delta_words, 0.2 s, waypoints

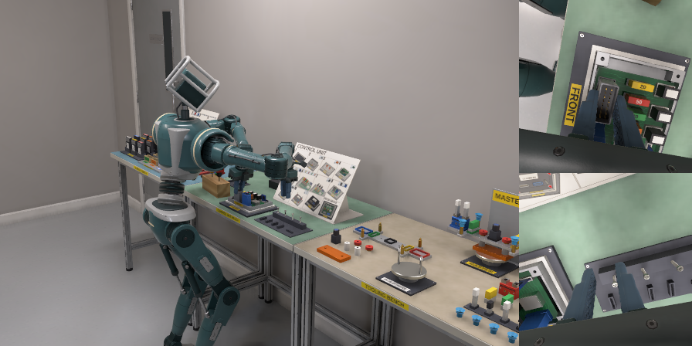R 115 777 2308, 0 100 0, 55 0 -83, 25. L -100 801 2439, -15 97 21, 80 0 59, 19. Base. Camera 880, 0 28 96, 100 0 0

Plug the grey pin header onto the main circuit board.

R right 0 tipaway 0 L right 0 tipaway 0 open 7 B500500500
